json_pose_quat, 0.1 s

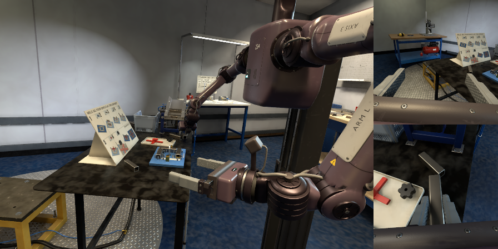R 358 -557 83, 21 -70 -69, -96 -28 0, 25. L 367 347 249, 83 -56 -7, -56 -83 -4, 110. Base. Camera 401 795 462, -4 -97 -23, -100 3 7
{"right": {"position": [0.358, -0.557, 0.083], "rotation": [0.236, 0.735, -0.550, 0.318], "gripper": 0.025}, "left": {"position": [0.367, 0.347, 0.249], "rotation": [0.185, 0.695, -0.230, 0.656], "gripper": 0.110}, "base": [0.000, 0.000, 0.000]}

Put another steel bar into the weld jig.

{"right": {"position": [0.381, -0.540, 0.131], "rotation": [0.221, 0.763, -0.510, 0.330], "gripper": 0.000}, "left": {"position": [0.366, 0.347, 0.249]}}
